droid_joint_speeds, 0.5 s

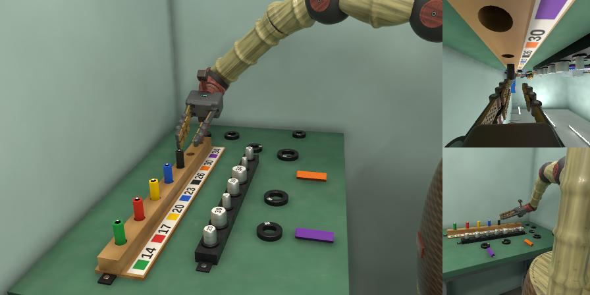R joints 25 65 9 55 61 99 42, 736 -66 900, -1 96 -27, -100 -2 -5, 30. Torso joints 165. Camera 419 789 1268, 24 -88 -40, -97 -25 -3

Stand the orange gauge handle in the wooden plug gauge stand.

[-0.02, -0.40, 0.15, 0.33, -0.48, -0.24, -0.59, 0.73, 0.000]
